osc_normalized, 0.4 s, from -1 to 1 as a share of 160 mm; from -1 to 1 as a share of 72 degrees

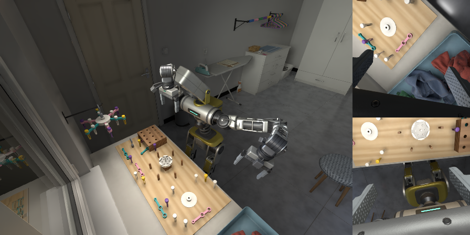R 341 24 582, 0 0 -100, 0 -100 0, 110. L 283 509 407, 17 -31 -93, -29 89 -35, 110. Base. Camera 855 687 1113, -52 -62 -59, -74 67 -6

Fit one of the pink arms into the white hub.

[0.000, 0.000, 0.000, 0.000, 0.000, 0.000, -1.00, 0.423, -0.089, -0.707, -0.019, 0.050, -0.066, -1.00, 0.000, 0.000, 0.000]
